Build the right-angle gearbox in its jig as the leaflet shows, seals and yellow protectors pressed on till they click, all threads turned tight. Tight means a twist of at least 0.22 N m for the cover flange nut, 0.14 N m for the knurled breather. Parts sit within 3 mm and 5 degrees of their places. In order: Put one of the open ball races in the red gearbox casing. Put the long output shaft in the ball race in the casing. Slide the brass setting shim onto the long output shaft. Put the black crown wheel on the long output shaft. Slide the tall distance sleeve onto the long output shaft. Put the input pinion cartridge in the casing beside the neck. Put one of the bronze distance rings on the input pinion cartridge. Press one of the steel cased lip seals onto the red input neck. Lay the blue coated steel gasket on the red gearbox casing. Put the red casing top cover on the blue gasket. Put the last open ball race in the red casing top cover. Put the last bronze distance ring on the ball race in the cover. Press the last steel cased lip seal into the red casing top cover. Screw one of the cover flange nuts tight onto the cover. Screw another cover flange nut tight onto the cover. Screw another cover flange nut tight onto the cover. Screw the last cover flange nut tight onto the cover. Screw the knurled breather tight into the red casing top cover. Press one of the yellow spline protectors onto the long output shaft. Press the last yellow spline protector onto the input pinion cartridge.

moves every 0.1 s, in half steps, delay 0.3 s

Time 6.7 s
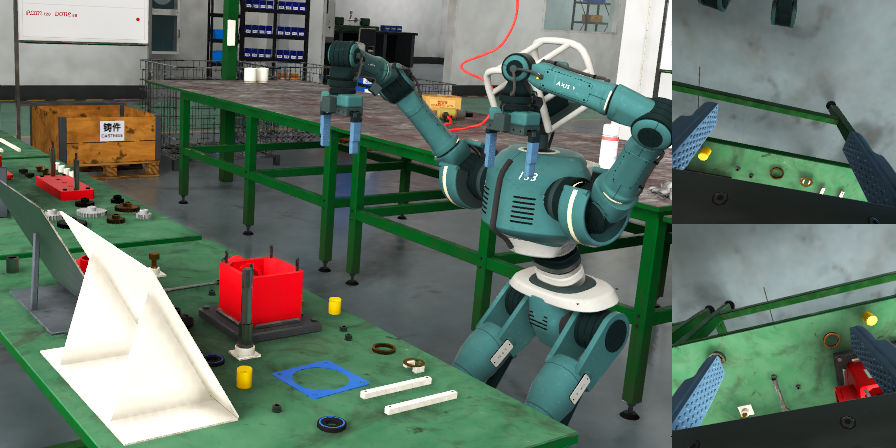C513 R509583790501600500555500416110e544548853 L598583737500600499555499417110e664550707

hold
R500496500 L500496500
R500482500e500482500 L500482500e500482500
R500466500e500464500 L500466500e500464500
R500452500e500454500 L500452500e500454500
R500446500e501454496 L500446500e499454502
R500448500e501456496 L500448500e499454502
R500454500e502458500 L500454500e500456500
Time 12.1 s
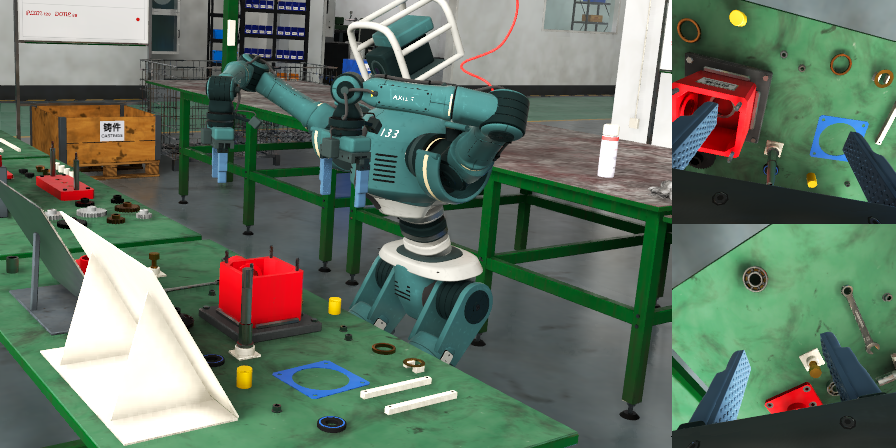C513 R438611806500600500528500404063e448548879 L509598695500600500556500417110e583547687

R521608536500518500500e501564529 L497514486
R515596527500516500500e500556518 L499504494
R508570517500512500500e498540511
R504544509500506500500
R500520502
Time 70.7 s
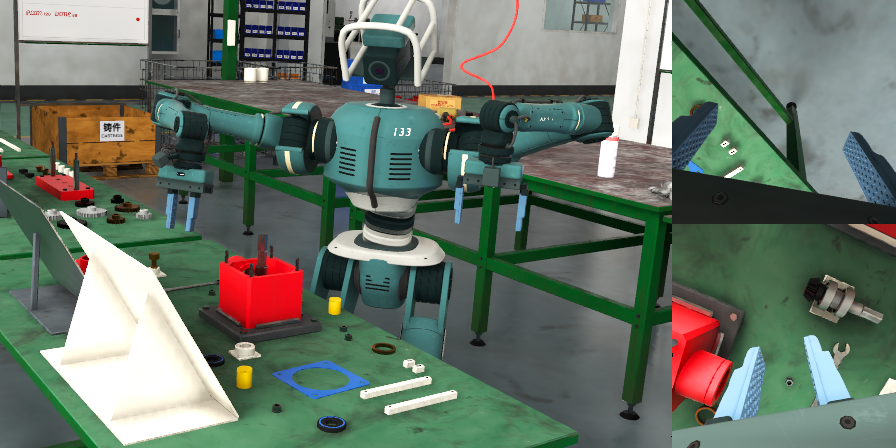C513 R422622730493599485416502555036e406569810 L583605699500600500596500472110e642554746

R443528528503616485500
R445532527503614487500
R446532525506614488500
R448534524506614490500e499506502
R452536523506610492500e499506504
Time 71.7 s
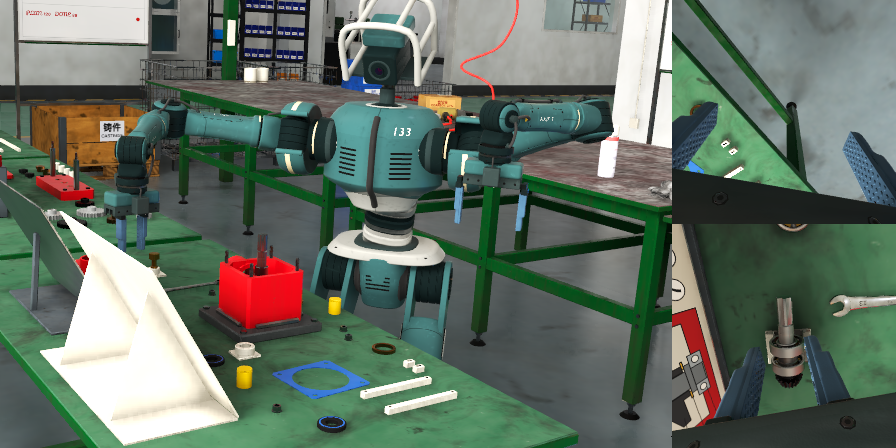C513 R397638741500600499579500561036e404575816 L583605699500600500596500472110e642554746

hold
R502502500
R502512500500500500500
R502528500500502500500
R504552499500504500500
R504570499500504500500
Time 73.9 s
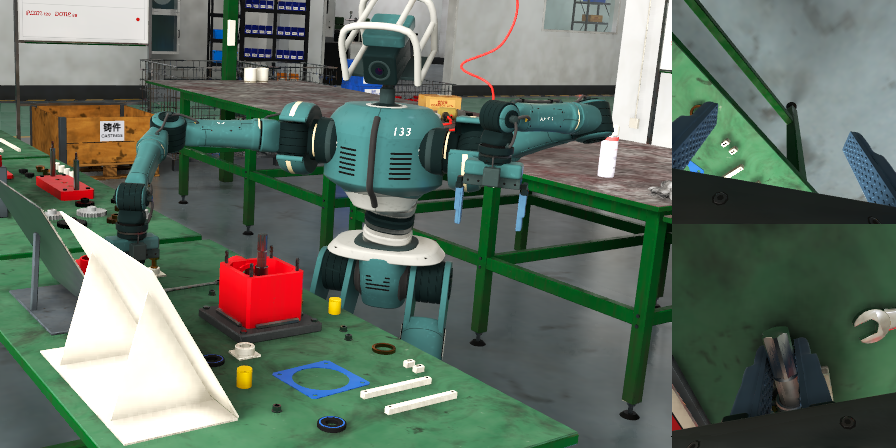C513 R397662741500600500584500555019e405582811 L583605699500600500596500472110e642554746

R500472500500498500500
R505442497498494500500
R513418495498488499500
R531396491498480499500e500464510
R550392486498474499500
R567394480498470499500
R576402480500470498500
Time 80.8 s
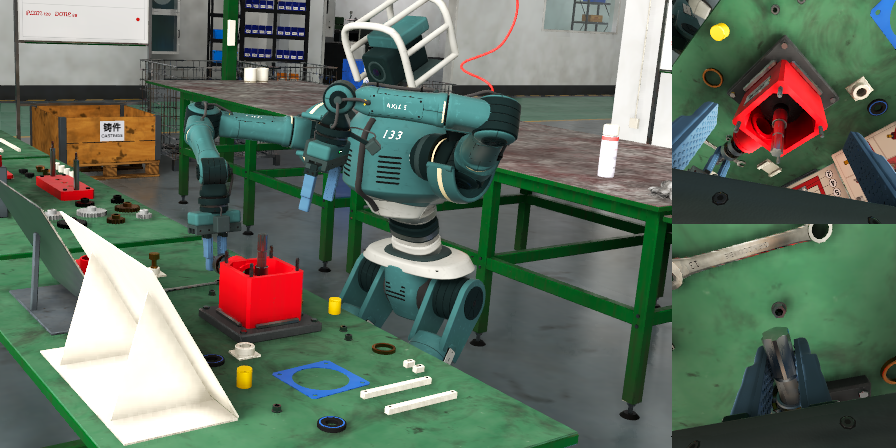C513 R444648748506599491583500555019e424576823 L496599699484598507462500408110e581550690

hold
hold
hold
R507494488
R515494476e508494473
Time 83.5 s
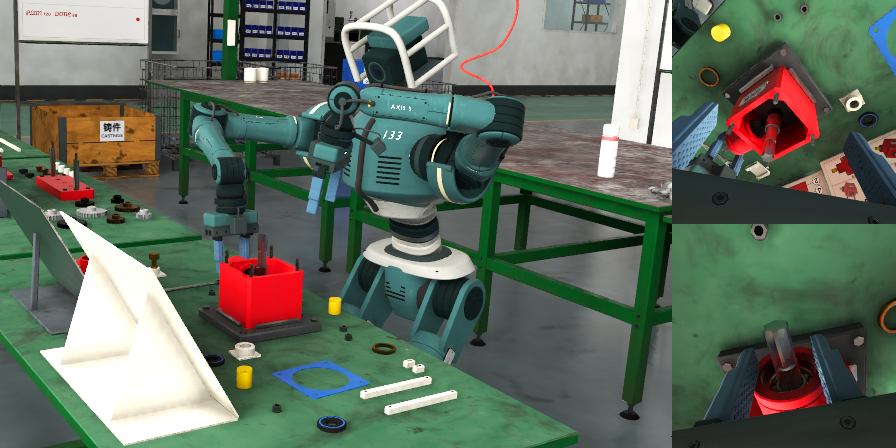C513 R453642734506599491583500556056e429573810 L502600695486599506481503402110e585551689

R508464570501432496500 L590518444502408483500
R528470576501422496500 L578516449501418485500e551512507
R560486556499414496500 L557510462498440490500e537504508
R591504528497414495500 L535506475499460494500
R611528499498428492500 L518504488499480496500
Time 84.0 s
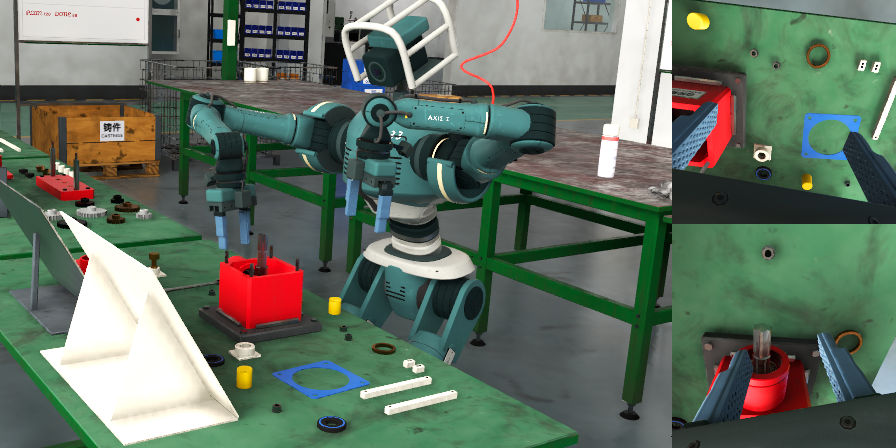C513 R455631747511599495549499587058e425570821 L524604682497600502557503418110e601554691

R615548481499446494500
R600568479499470496500
R574576483e521530442
R543564490
R519542495
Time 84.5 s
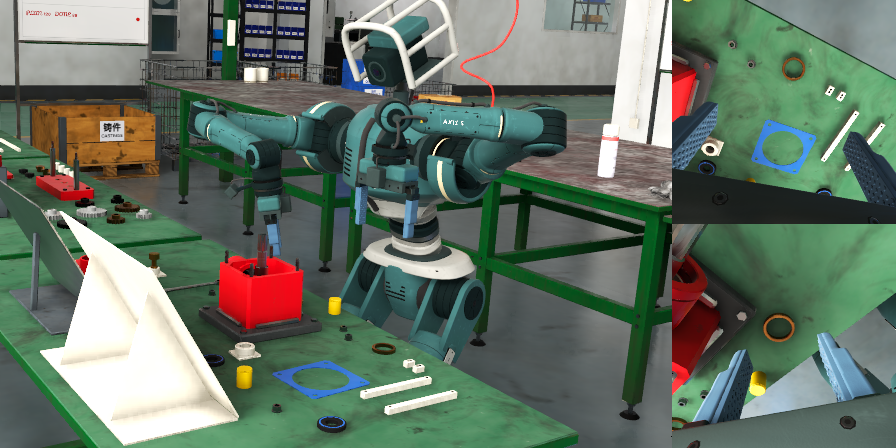C513 R481640748517599502494500600058e429575808 L529605678500600500571500430110e604554691

R506522499
hold
hold
hold
R502510500
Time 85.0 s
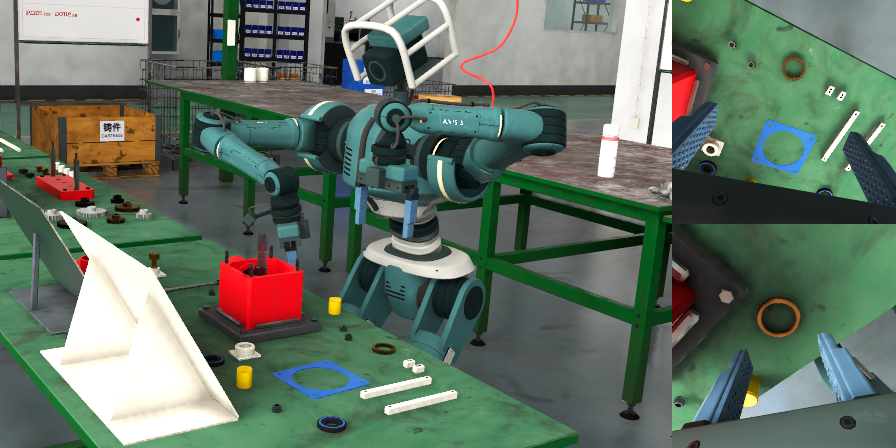C513 R487650747517598501494500600058e431579803 L529605678500600500571500430110e604554691

R504524499
R508544498
R510556498
R508552498
R506536499
R504518499
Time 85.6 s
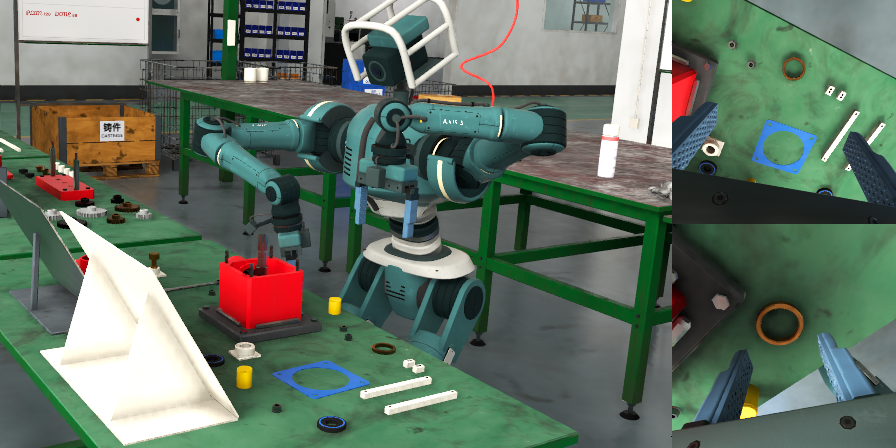C513 R489658746518598501494500600058e432584801 L529605678500600500571500430110e604554691

hold
hold
R500500500500498500460
R500500500500498500460
R500500500500500500460
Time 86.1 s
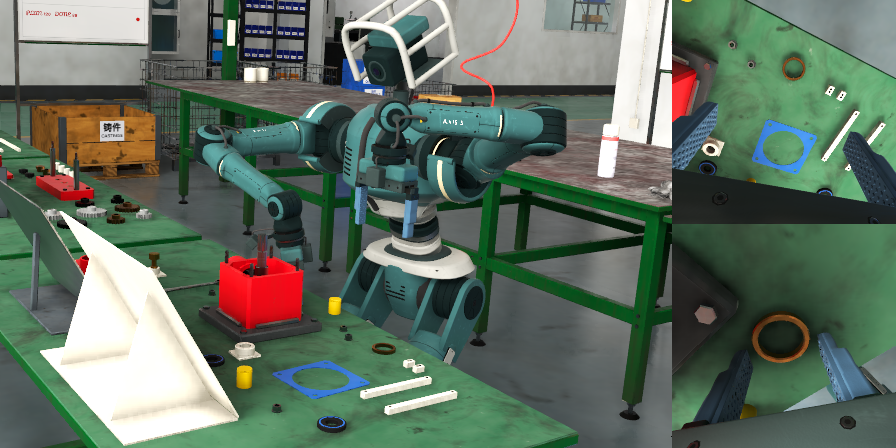C513 R490663746517598501494500600058e433587800 L529605678500600500571500430110e604554691

R500500500500500500490
R500500500500500500490
R500500500500500500490
R500500500500500500490
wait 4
R500486500498498500500
R501470504493492497500
R508450515478470493500
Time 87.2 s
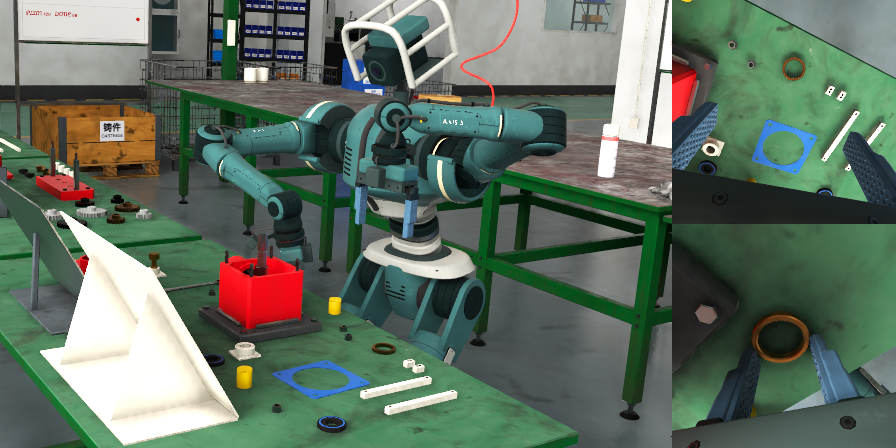C513 R489663746517598501493500600045e433587800 L529605678500600500571500430110e604554691

R512436526463448490500
R500428537451436491500 L500500502
R482434539445432492500
R455456529442434497500
R433480520441438503500
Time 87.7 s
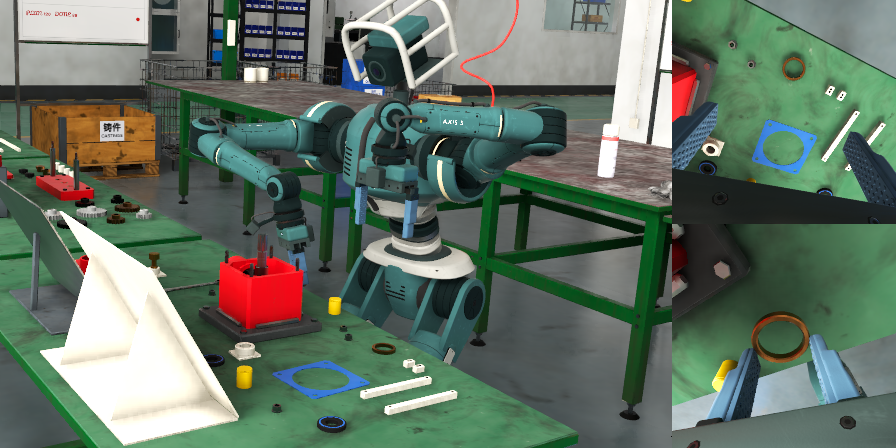C513 R490650751525595484462525589045e426583814 L529605678500600500571500430110e604554691

R426498509442444507500
R429506502445450511500
R430510498448456514500
R432510497449460518500
R432510497445462521500e518538561
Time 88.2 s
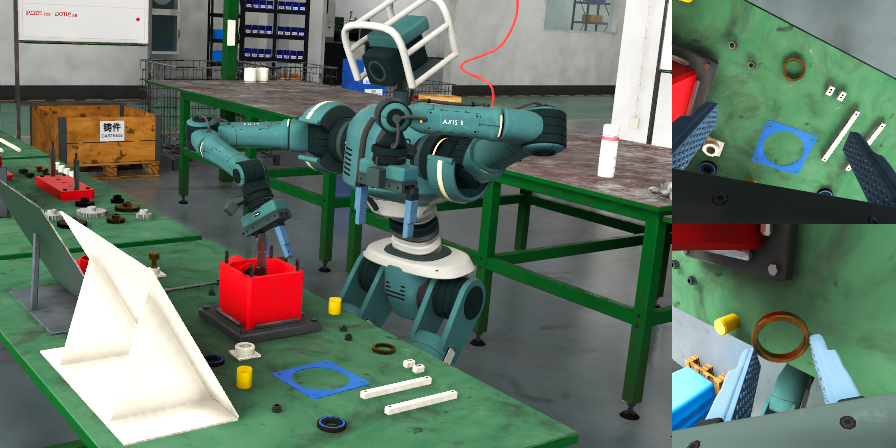C513 R475644755540580456426557535045e422588847 L529605678500600500571500430110e604554691

R434510497445464521500e522552559
R431506495444464523500e525564547
R427504494441466528500e529570536
R426502491439468531500e530574524
R442498479443474530500e527572500
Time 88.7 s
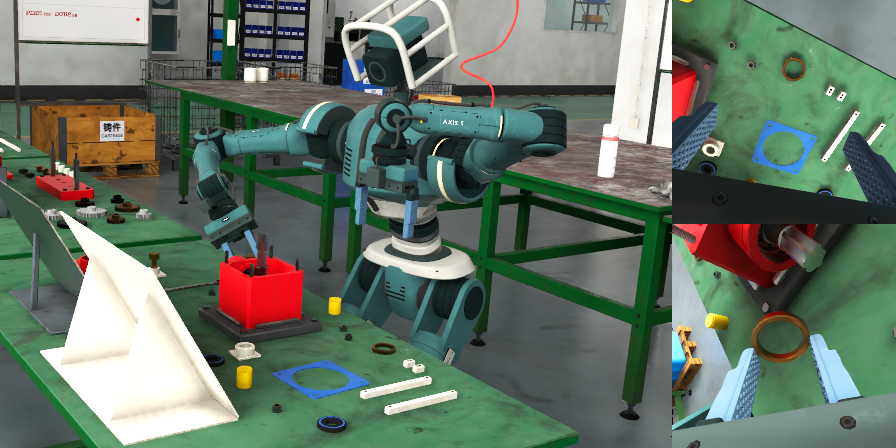C513 R457646754548561436414547481045e427600863 L529605678500600500571500430110e604555692

R463496465449480528500
R489494460458486524500
R506494466468490520500
R510496479482494510500
R504498493493498504500
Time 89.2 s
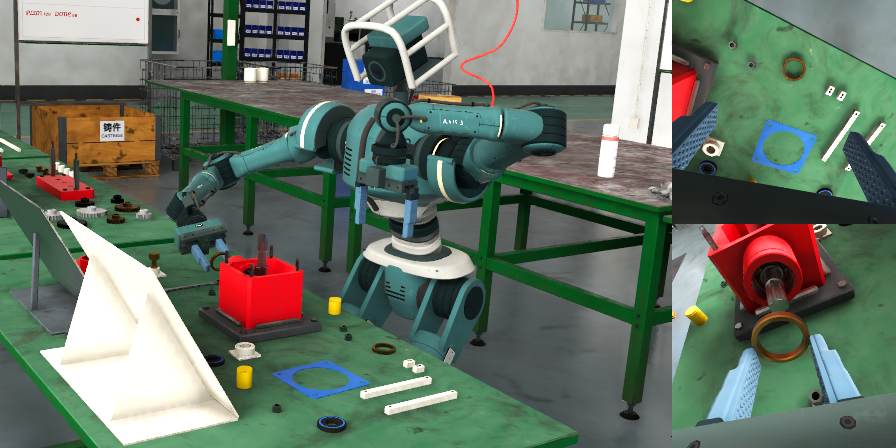C513 R445646748551538423415509448045e433616863 L529605678500600500571500430110e604554691

hold
hold
R508500490
R514500480
R523500466
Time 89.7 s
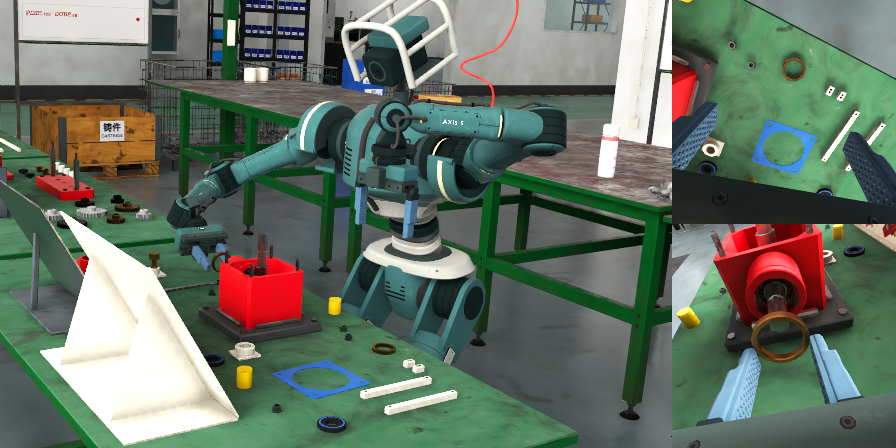C513 R446645745552534421416500445045e434619862 L529605678500600500571500430110e604554691

R526502461
R524502464
R516500474
R509500488
hold
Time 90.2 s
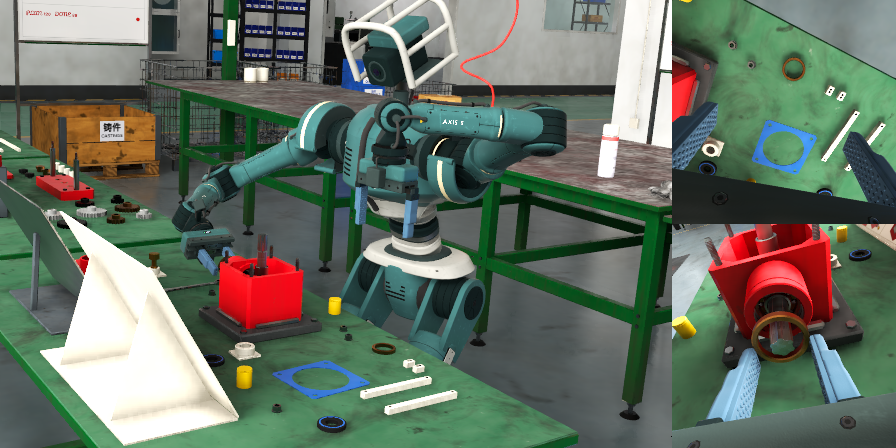C513 R451645737552534421416500445045e433621855 L529605678500600500571500430110e604554692

R500500500500498500500
hold
hold
R504500491
R510500483
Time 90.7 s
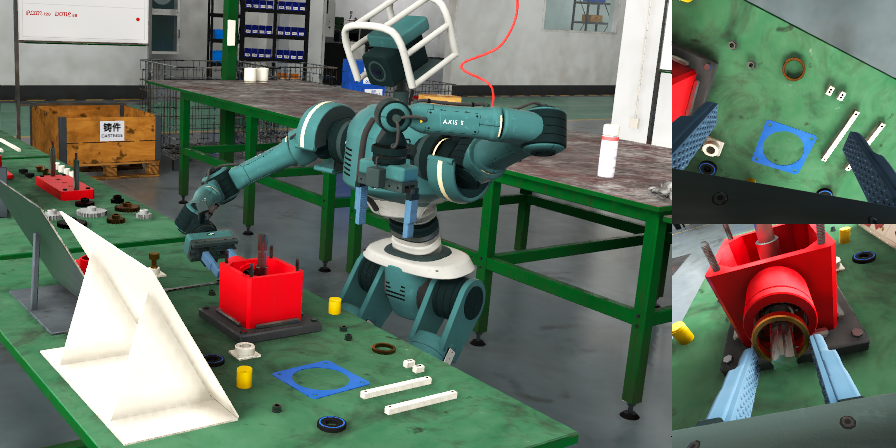C513 R452646736552534422417500444045e433622853 L529605678500600500571500430110e604554692

R512500479
R512500481500498500500
R507500488
hold
hold
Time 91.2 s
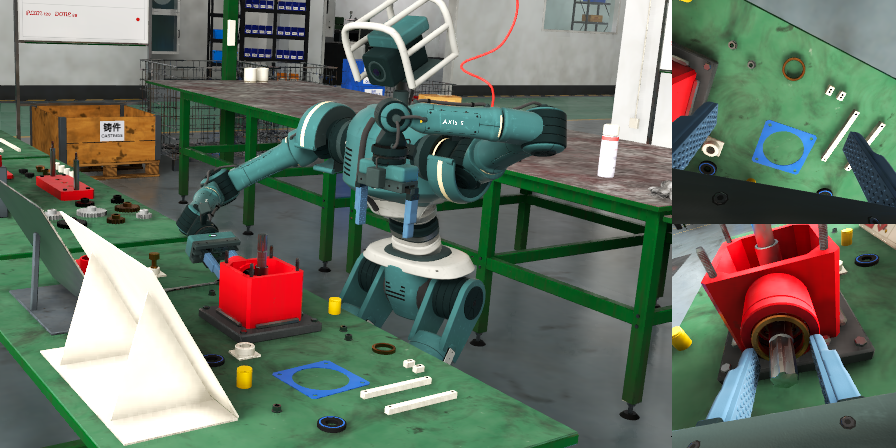C513 R454646732553534422417500444045e433622850 L529605678500600500571500430110e604554691

R505500495500500500510
R505500495500500500507
hold
hold
hold
R502500500
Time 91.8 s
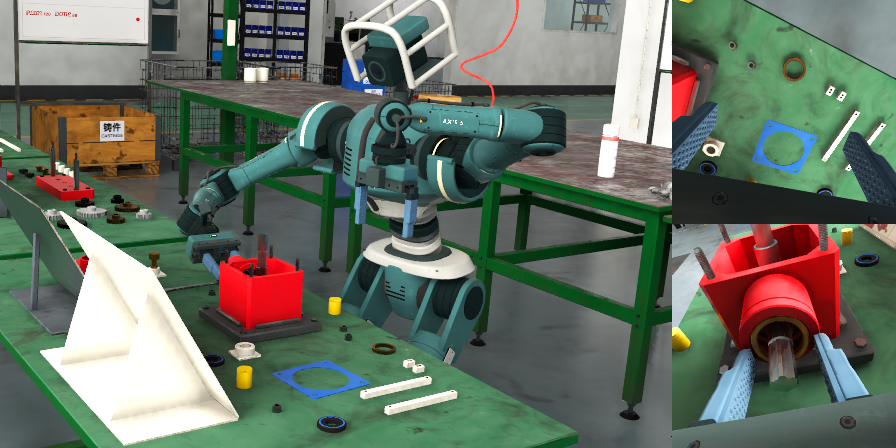C513 R454646732552534422417500444052e433622850 L529605679500600500571500430110e604554691

R499500504
R494500512
R491500514
R494502510
hold
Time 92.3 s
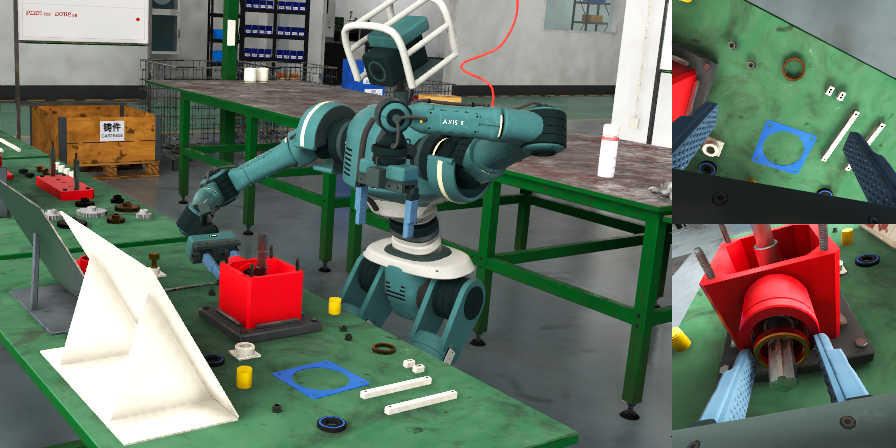C513 R454646732552534422417500444052e433622850 L529605678500600500571500430110e604554691

hold
hold
R500500500500500500506
hold
hold
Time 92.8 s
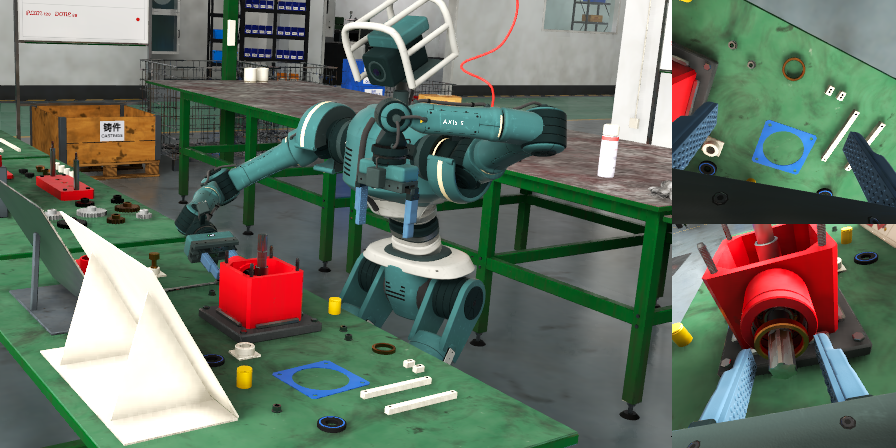C513 R453646734553534422417500444052e433622852 L529605678500600500571500430110e604554691

hold
R500504500493500496500
R500510502481500488500
R502514500478500485500
R504510493483502490500
R506506490490502494500
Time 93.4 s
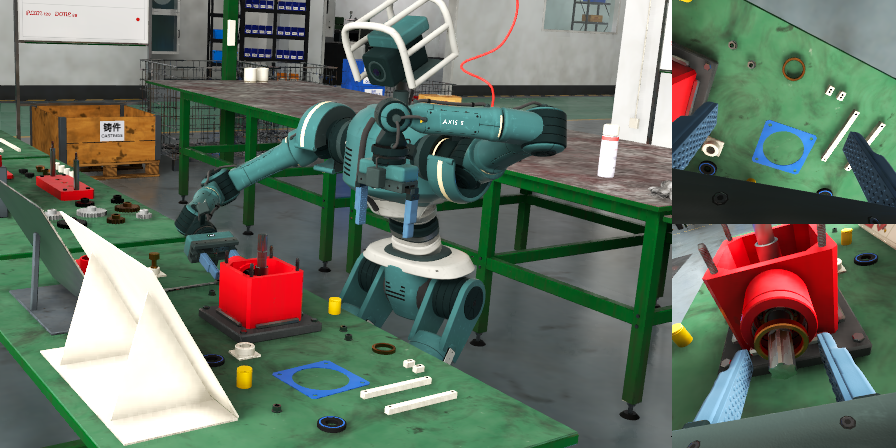C513 R453646734553530421417500444058e436626852 L529605678500600500571500430110e604554691

R505502495
hold
hold
R500500500500500500478
hold
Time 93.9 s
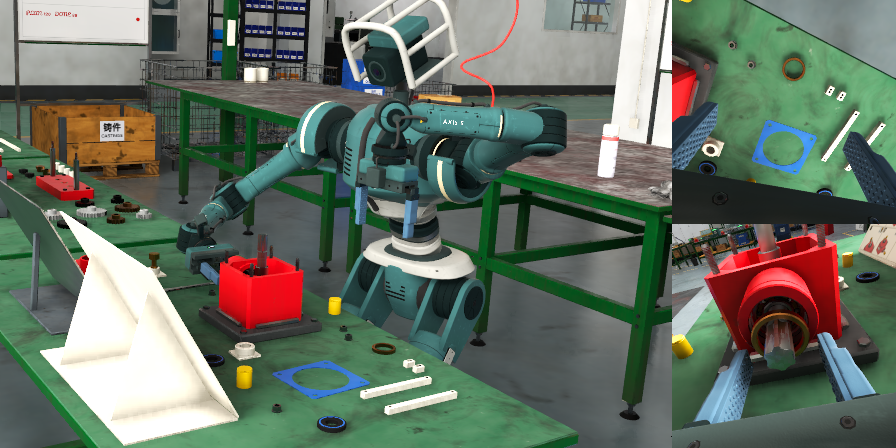C513 R454648733555517418417500445058e439631852 L529605678500600500571500430110e604554691

hold
hold
hold
hold
hold
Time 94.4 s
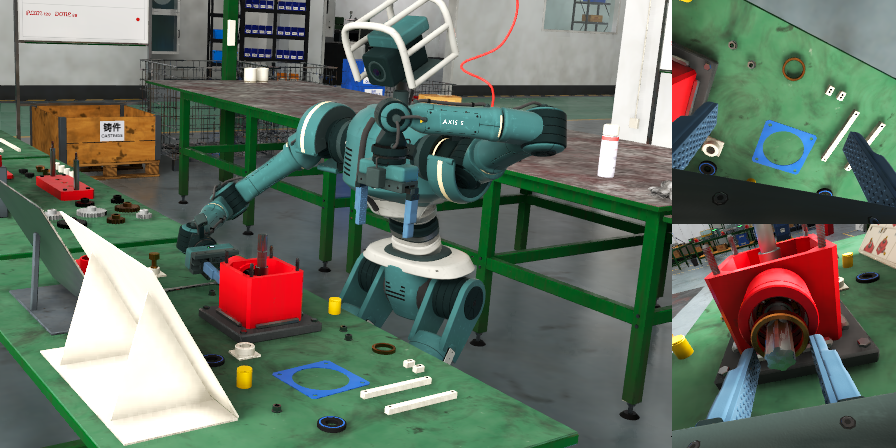C513 R454648733554517418417500445044e439631852 L529605678500600500571500430110e604554691

hold
R495496505508500506500
R492492510515500511500
R489488513519498512500
R491488512519498512500
R494492508512500507500
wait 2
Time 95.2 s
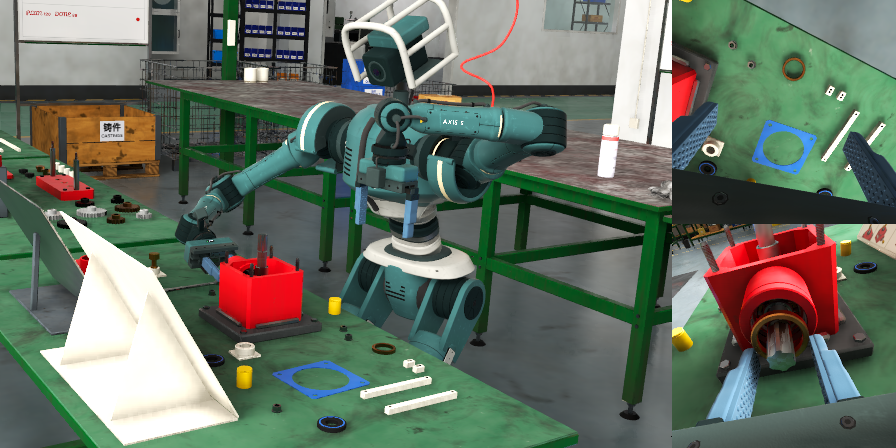C513 R452646735553530421417500444044e434623853 L529605678500600500571500430110e604554692

hold
R506500490
R512500483
R516500480
R514500480
hold
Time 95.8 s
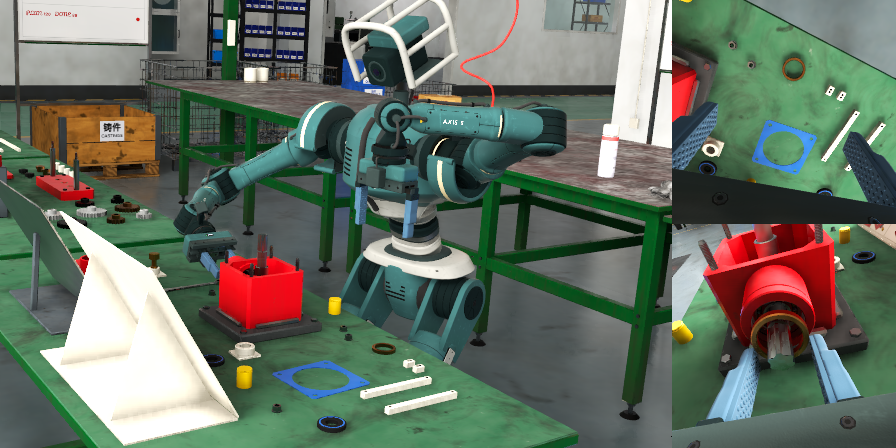C513 R453646735552534422417500444044e433622852 L529605678500600500571500430110e604554692

R505500495
hold
hold
R505500495500500500510
R505500495500500500507
hold
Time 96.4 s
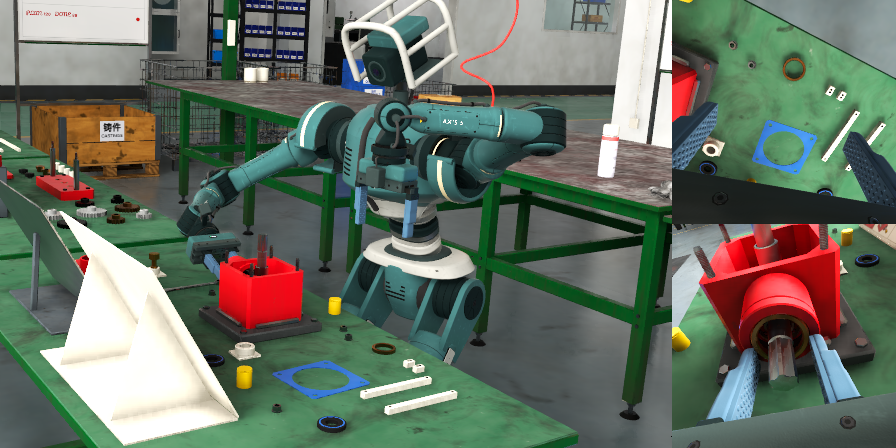C513 R454646732552534422417500445044e433623850 L529605679500600500571500430110e604554691

hold
R503500497
R500500502
R498500509
R493500514
R493500512
hold
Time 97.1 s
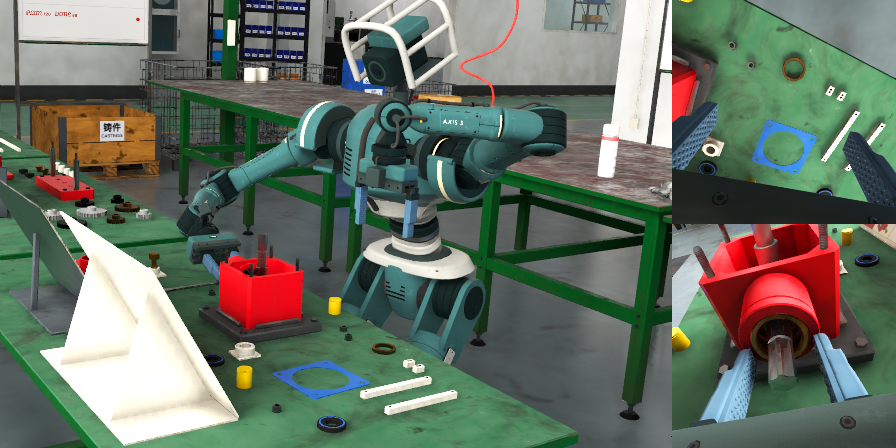C513 R454646732552534422417500444051e433623850 L529605678500600500571500430110e604554691

hold
hold
R500500500500500500471
hold
hold
hold
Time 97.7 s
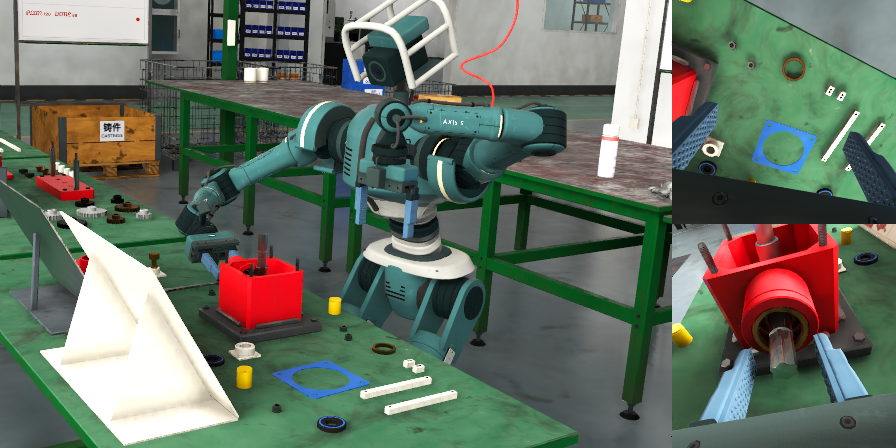C513 R453646734552534422417500444051e433622852 L529605678500600500571500430110e604554691

hold
hold
R501500498
R506498490
R510492483
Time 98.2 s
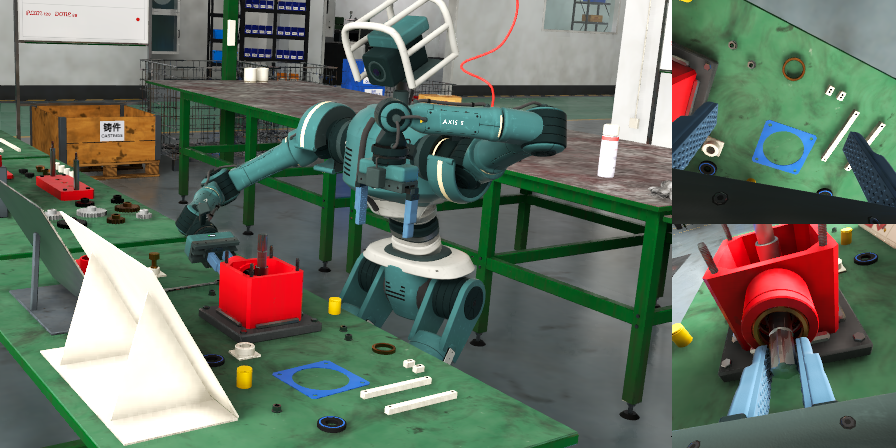C513 R453646734552534422417500444022e433622852 L529605678500600500571500430110e604554691

R510484483e491490486
R509484486e491488486
R509490486
R509498488
hold
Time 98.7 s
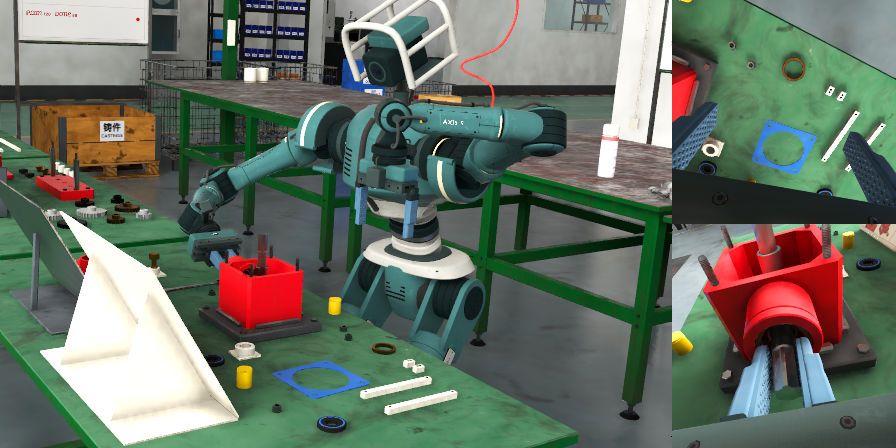C513 R455643731552534422417500444022e432621849 L529605678500600500571500430110e604555692

R506500492
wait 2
R499500504
R488500519
R472500546
R458500565500500502500
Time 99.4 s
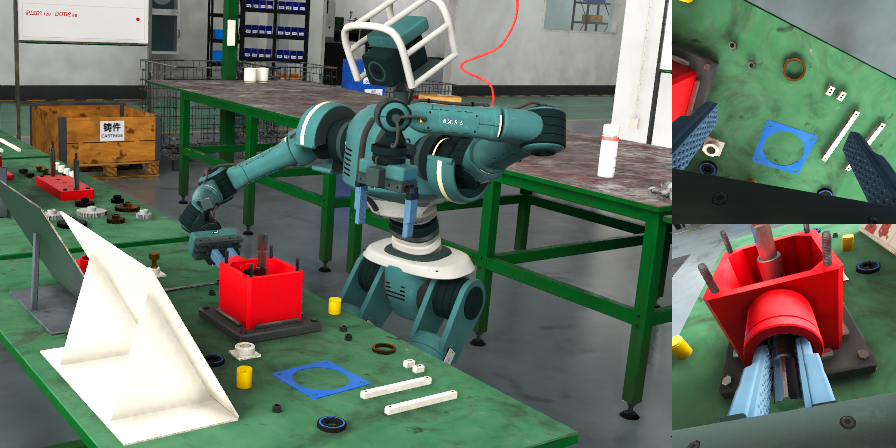C513 R456643731552534422417500444022e432621849 L529605678500600500571500430110e604555692

R457496561501496514500
R461492544501492531500
R458478524505482556500
R454464513508474578500
R449454504512466588500
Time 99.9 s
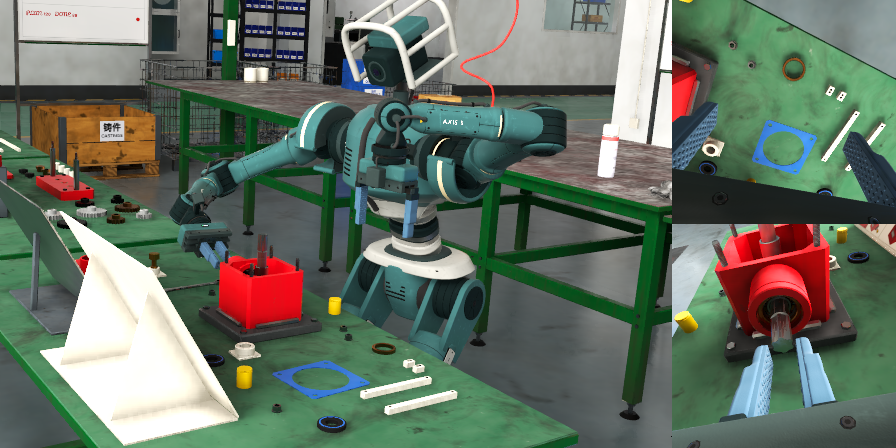C513 R446642743550540423419491442022e432616860 L529605678500600500571500430110e604555691

R451452501516458587500
R452450497519452582500
R452448497524448579500
R452448497529444573500
R452446497534440568500
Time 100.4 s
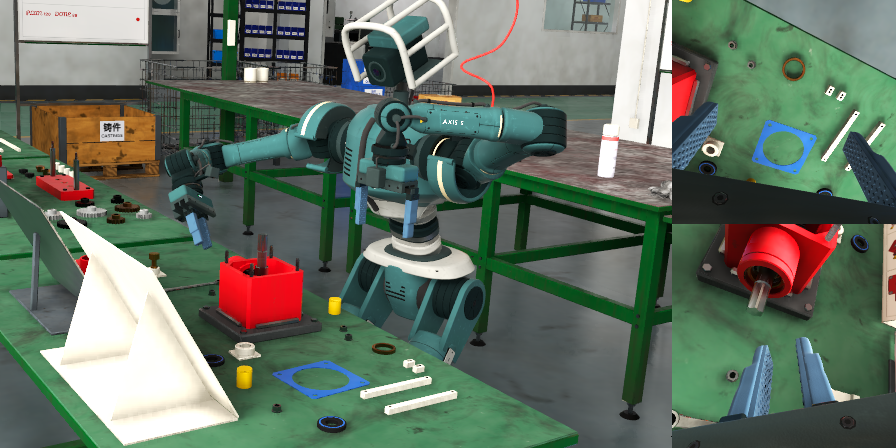C513 R433631745528577443466452419022e425602850 L529605678500600500571500430110e604554691

R452446497539436561500
R454444496542436556500
R462452496539446542500
R473464498532458530500
R485480499520476516500
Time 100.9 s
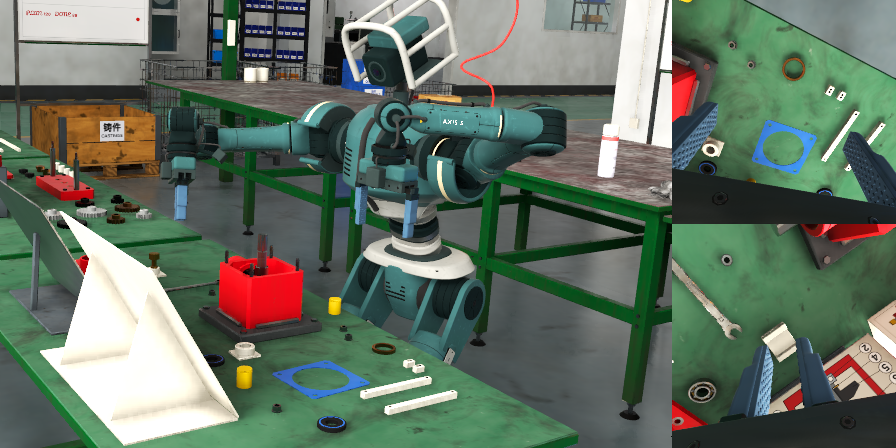C513 R421617744497597477539480410022e423586828 L529605678500600500571500430110e604554692

hold
hold
hold
hold
B500500501
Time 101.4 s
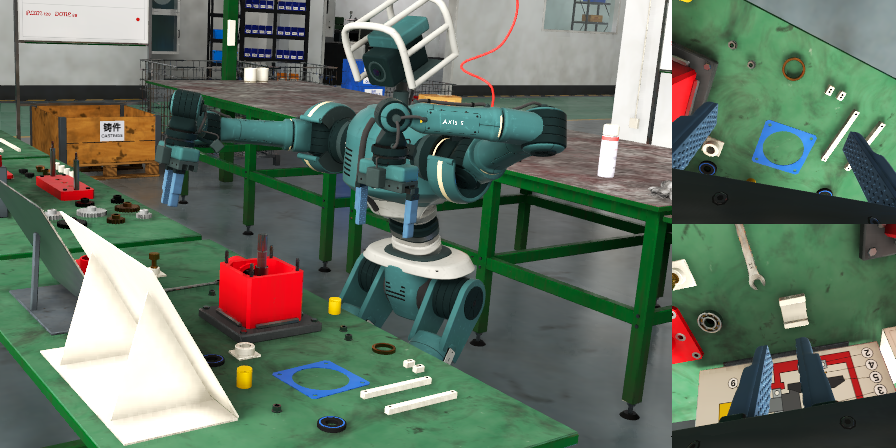C513 R417611744486599491558500418022e424580821 L529605678500600500571500430110e604554692

B501502508
B503505521
B506509537
B508513551
B509516561
B510518569
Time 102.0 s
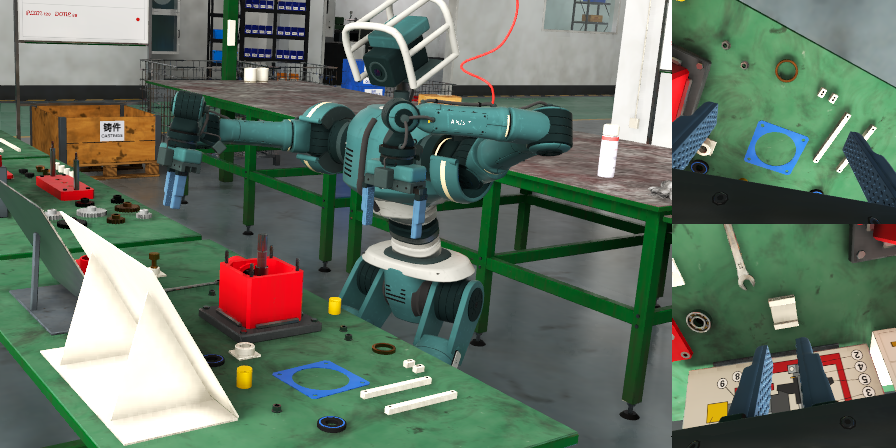C513 R421611734487599489562500422022e424580811 L537605676500600500575500434110e611554693

B510519574
B510519574
B510518571
B510517565
B508514556
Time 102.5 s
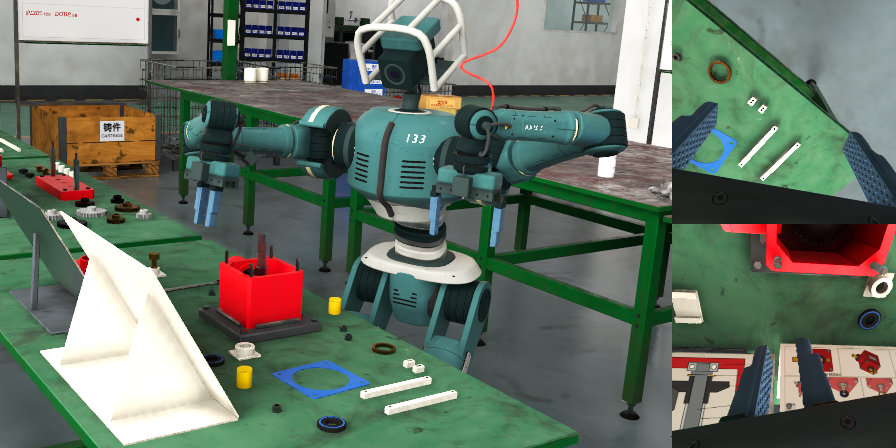C513 R448612695490599487580500440022e432580770 L575605667500600500589500455110e642555702

B506511544
B504507530
B502503514
hold
hold
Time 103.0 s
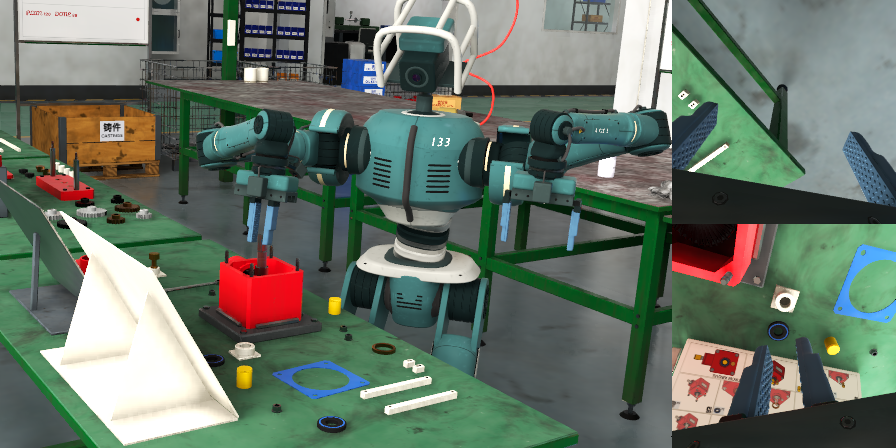C513 R474611670492599485590500456022e443580741 L603605666499600500596501472110e663555714

hold
hold
R490514494500500500536
R478530485
R459556473
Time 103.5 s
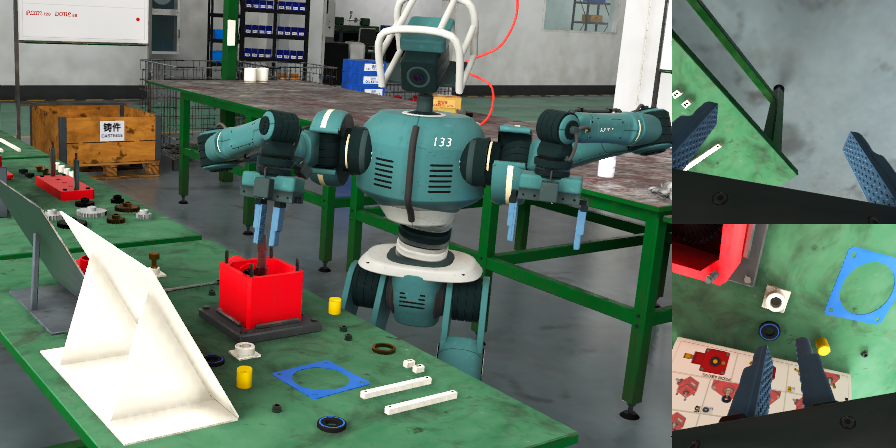C513 R474611670492599485590500456022e443580741 L604605667500600500596500473110e663555714

R446578463
R437598457
R436606453
R443606458
R453596464
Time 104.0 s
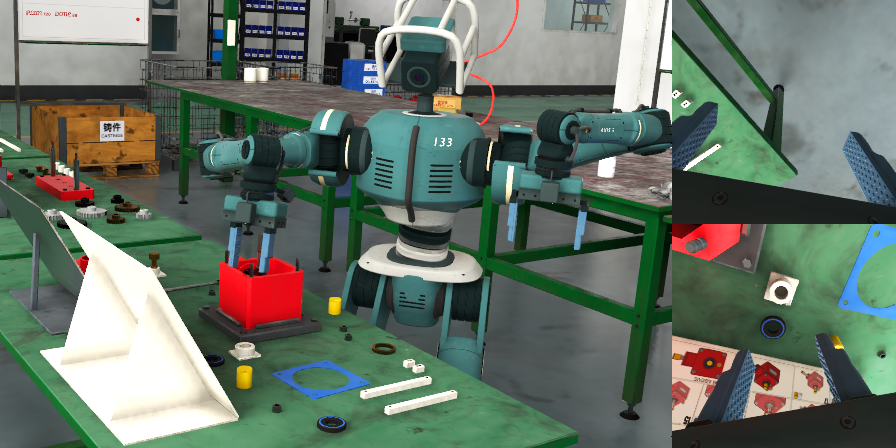C513 R463628662493599485590500456058e444586740 L604605667500600500596500473110e663555714

R470572476
R485546487
R496520493
R500506498
R502500500498500500500
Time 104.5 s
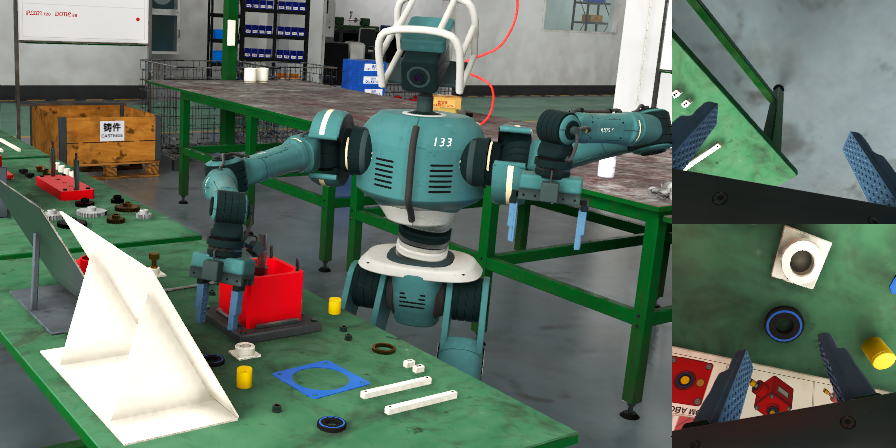C513 R453648654493599486590500456058e448594737 L604605667500600500596500473110e663555714

R500500500
R500502500
R500510498
R499524496
R496542493500500502500
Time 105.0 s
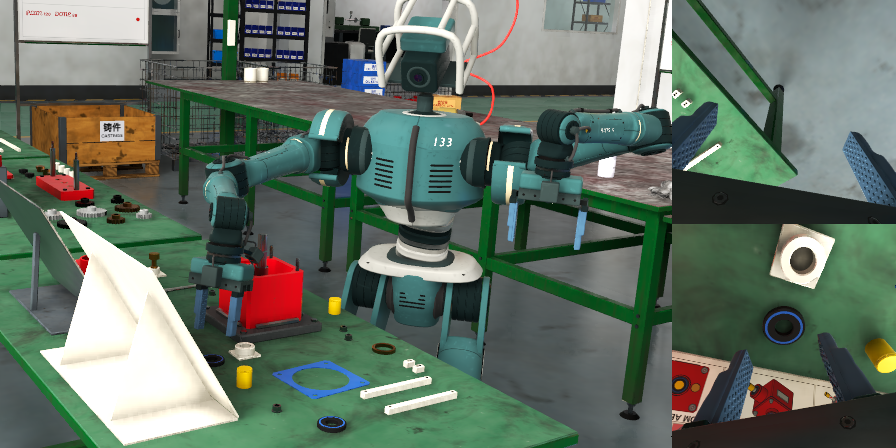C513 R453650654493599485590500456058e449595737 L604605667500600500596500473110e663555714

R495556489
R498550490
R499536494
R497516497
hold
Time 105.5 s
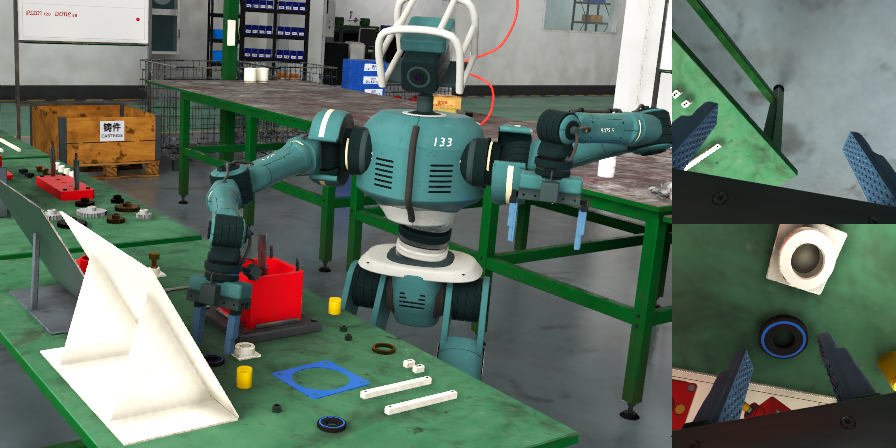C513 R453661652492599485590501456058e452599735 L604605667500600500596500473110e663555714

hold
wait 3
R500500502
R499500502
hold
R500500500
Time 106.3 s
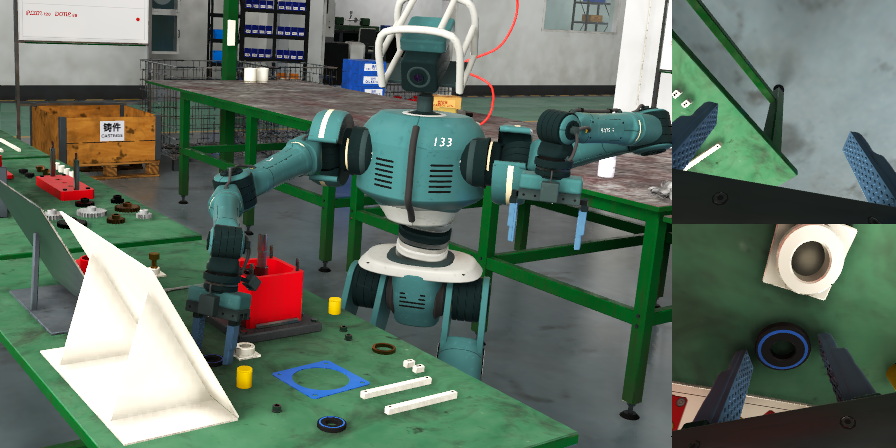C513 R452663652492598485590500456058e453600735 L604605667500600500596500473110e663555714

hold
R500500500500500500493
hold
R500500500500500500493
hold
R500500500500500500493
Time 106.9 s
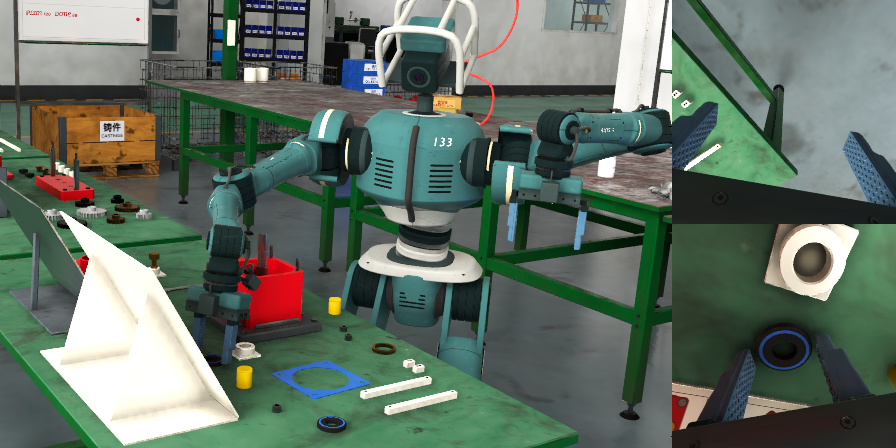C513 R452663652492598485590500456051e453600735 L604605667500600500596500473110e663555714

hold
R500498500
R502486500497504497500
R504470499495510489493
R511448502488530468504
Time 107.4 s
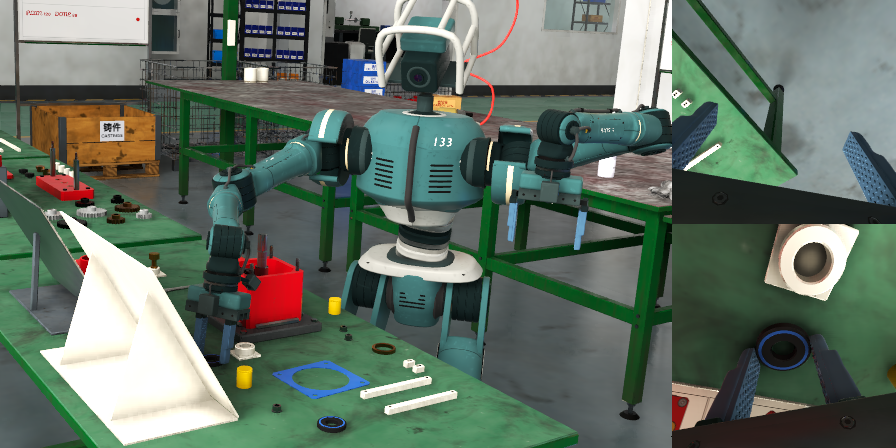C513 R452663652492598485590500456045e453600735 L604605667500600500596500473110e663555714

R522430505481548447500
R529422510483558434500
R536420514490558429500
R541420517497556425500
R543422519502552421500
